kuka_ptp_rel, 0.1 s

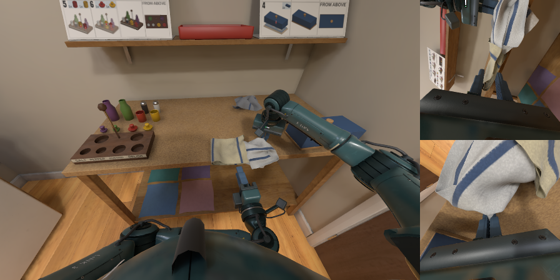R joints 61 42 -54 88 -127 97 67, 560 -294 67, 22 -14 -96, 55 83 1, 3. L joints 33 -11 -94 85 -56 -98 2, 398 -142 58, 100 2 0, 0 -7 -100, 25. Torso joints 301. Base. Head -6 41. Camera 113 -8 476, 75 -7 -66, -10 -100 0

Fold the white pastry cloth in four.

R: PTP_REL {A1 -0.02, A2 -0.06, A3 0.08, A4 -0.32, A5 -0.52, A6 -0.13, A7 1.08}
R: GRIP(2.5)
